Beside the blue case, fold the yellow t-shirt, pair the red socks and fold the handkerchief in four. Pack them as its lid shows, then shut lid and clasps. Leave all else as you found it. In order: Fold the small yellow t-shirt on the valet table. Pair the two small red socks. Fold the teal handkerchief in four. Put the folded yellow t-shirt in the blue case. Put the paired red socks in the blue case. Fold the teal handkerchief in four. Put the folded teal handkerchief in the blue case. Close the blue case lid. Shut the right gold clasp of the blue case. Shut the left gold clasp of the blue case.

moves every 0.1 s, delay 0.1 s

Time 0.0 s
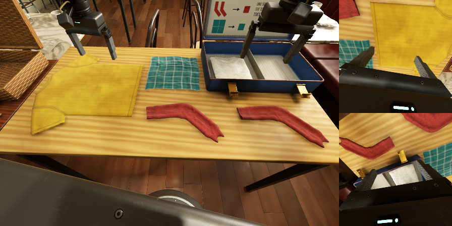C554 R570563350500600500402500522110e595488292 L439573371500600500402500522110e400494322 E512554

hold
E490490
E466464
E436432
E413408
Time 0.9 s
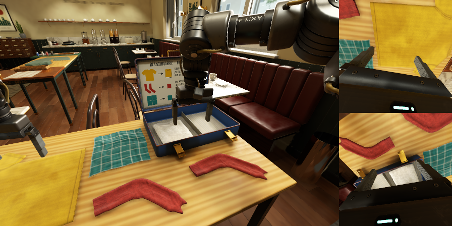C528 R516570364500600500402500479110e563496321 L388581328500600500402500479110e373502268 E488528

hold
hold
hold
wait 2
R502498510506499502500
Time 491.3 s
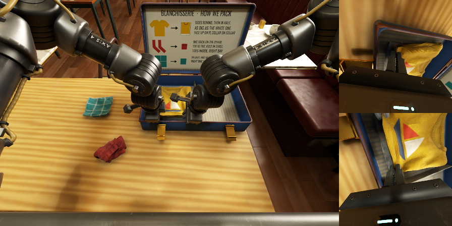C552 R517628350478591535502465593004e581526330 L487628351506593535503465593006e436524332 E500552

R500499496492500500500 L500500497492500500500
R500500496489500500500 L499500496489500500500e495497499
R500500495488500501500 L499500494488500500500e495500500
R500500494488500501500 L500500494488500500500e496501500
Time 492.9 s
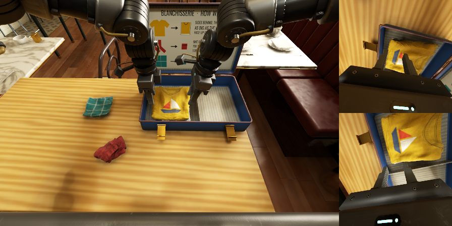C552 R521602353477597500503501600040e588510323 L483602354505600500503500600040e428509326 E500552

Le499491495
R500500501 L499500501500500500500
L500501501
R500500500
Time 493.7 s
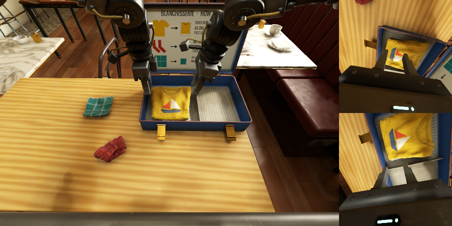C552 R524595357479598500503500600042e587506321 L481594358505600500503500600040e428504324 E500552

R505507525500500487500 L493507526500500504500
R506509528500499487503 L493509529501500504503
R508513534500500488500 L493513534501500504500
R508519537501500491500e463526514 L493518537
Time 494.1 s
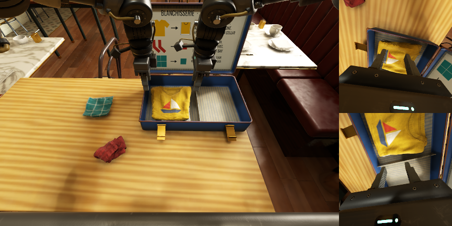C552 R526597366495600500502500600050e572506324 L478597368500600500503500600050e435508326 E500552

R507525537e474536516 L495525538500500502500e524532512
R506529532e483539515 L496529533e520539513
R505531526e485538512 L497531526e517539512
R504530517e489532510 L497529517
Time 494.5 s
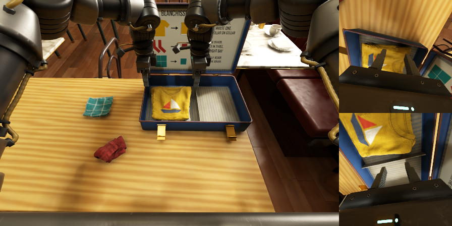C552 R529607381503600500502500600050e560519329 L476607382497600500503500600050e445520330 E500552

R502527509e493528508 L498527510
R501524505e497523505 L499524504e503523505
R501522503e499519504 L500523502
R500517501500500500500e498515503 L500517502
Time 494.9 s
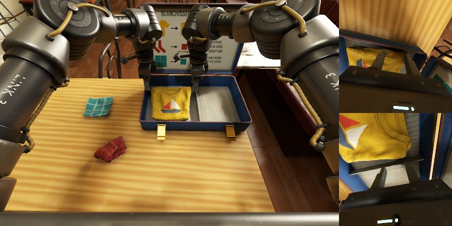C552 R530619386503600500502500600050e557531333 L475618388496600500503500600050e449532333 E500552

Re499506501 L500508501
hold
hold
hold
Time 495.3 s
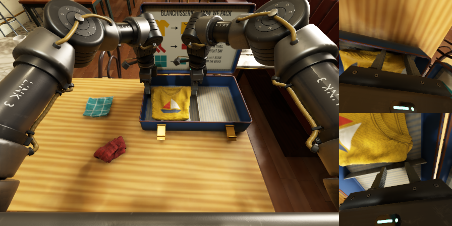C552 R530623387503600500502500600050e556534333 L475623388496600500503500600050e450536334 E500552

hold
hold
R500500501
L500499500
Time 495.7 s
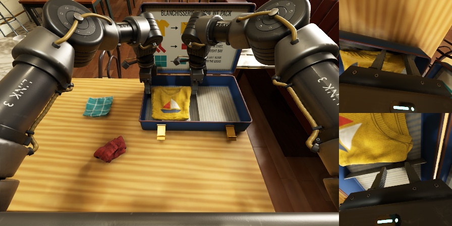C552 R530623387503600500502500600050e556534333 L475623388496600500503500600050e449536334 E500552

hold
R500500500
hold
R500502499 L500502500
R500512497 L500512498
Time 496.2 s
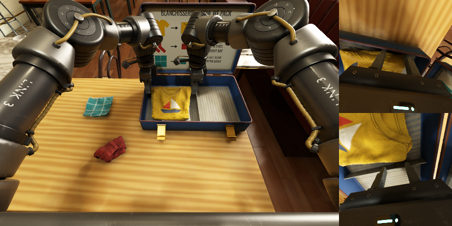C552 R530623387503600500502500600050e556534333 L475623388496600500503500600050e450536334 E500552

R500522496 L499523496
R500527497 L499527497
R499524499 L500525499e499522503
R497516499 L503515499
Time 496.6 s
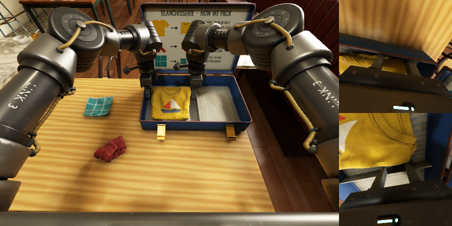C552 R530630386503600500502500600050e557539334 L475630387496600500503500600050e449540335 E500552

R494505500 L505505499
R493498500 L507498500
R493496500 L508497499
R494496500 L508496500
